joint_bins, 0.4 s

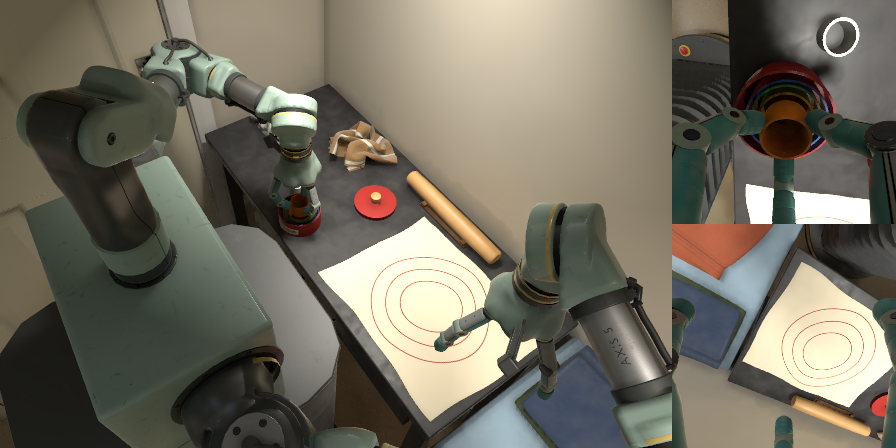R joints 99 52 -78 124 -120 128 119, 387 -234 1091, 0 0 -100, 0 100 0, 142, tips 0 -82 147, 71 41 147, -71 41 147. L joints 67 60 -77 133 -141 113 72, 352 265 906, 0 0 -100, 79 61 0, 36, tips 0 28 146, 22 -13 146, -22 -13 146. Torso joints 390. Base. Camera 32 -342 1732, 34 50 -80, 84 -55 2

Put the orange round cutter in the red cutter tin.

128 128 128 128 128 128 128 255 128 128 128 128 128 128 128 128 128 124 127 126 126 125 124 129 39 128 128 128 128 128 128 128 128 128 128 128 128 128
